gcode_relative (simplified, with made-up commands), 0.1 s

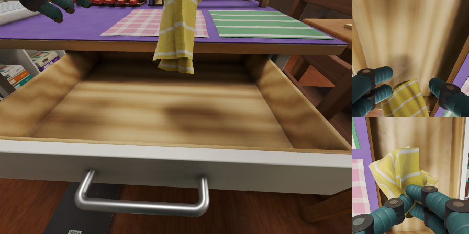R 415 -21 956, -1 0 -100, -100 0 1, 0, tips 0 -5 146, 12 3 147, -12 5 147. L 411 158 863, 0 -44 -90, 100 2 -1, 41, tips 0 30 146, 12 -28 147, -12 -29 147. Base. Head 3 46. Camera 174 4 891, 70 4 -72, 5 -100 0

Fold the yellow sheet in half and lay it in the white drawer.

T1 G91 G1 X1.0 Y-0.2 Z10.1
T2 G91 G1 X0.4 Y-1.0 Z2.7 A-2.1 B0.2 C0.0 S40.3
